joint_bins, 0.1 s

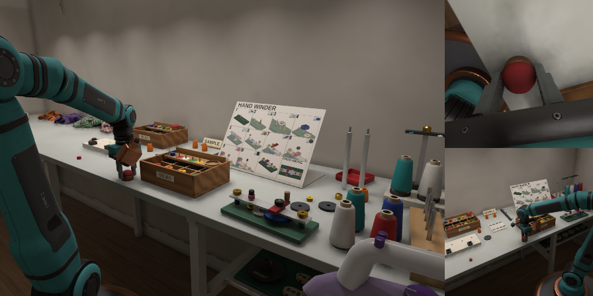R joints -49 -17 130 0 67 125, 316 296 823, 0 0 -100, 97 24 0, 43. Base. Camera 62 -814 1220, 51 82 -26, 85 -53 -1

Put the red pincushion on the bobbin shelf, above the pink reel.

129 127 124 128 133 129 78 128 128 128
